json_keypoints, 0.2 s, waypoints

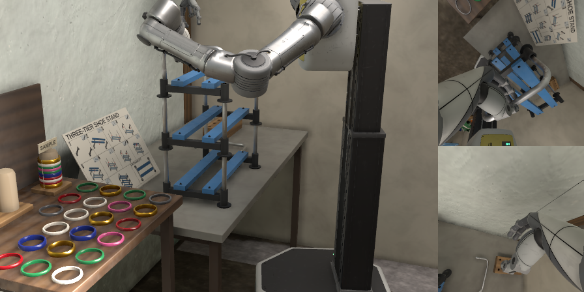R 572 -458 569, -17 13 -98, 78 -58 -22, 59, tips 12 13 134, 26 88 136, 7 88 135, -11 43 71. L 501 192 550, -33 -94 -9, 4 -11 99, 9, tips 16 -36 134, 25 -61 134, 7 -61 135, -11 -47 60. Base. Camera 293 2029 809, 6 -95 -31, -100 -6 0
{"right": {"points": [593.0, -473.4, 686.1, 541.3, -434.8, 577.6, 602.9, -480.8, 560.5], "thumb": [12.5, 13.2, 133.9], "index": [26.1, 88.0, 135.5], "middle": [7.3, 88.3, 134.9], "ring": [-10.6, 43.2, 71.0]}, "left": {"points": [540.5, 304.9, 560.8, 501.2, 190.6, 564.4, 500.0, 193.8, 535.4], "thumb": [16.1, -35.6, 134.1], "index": [25.3, -60.6, 133.8], "middle": [7.0, -61.3, 135.0], "ring": [-10.7, -46.9, 60.3]}, "base": [0.0, 0.0, 0.000]}

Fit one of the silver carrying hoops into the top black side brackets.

{"right": {"points": [592.9, -473.2, 686.3, 541.1, -434.5, 577.8, 602.9, -480.7, 560.5], "thumb": [12.7, 12.6, 133.9], "index": [26.1, 88.2, 135.6], "middle": [7.3, 88.4, 134.9], "ring": [-10.6, 43.6, 70.5]}, "left": {"points": [538.2, 305.7, 562.6, 499.9, 191.5, 559.8, 499.4, 193.9, 540.0], "thumb": [9.1, -64.7, 122.3], "index": [23.3, -49.6, 128.4], "middle": [5.5, -46.4, 127.1], "ring": [-10.7, -46.2, 60.4]}}
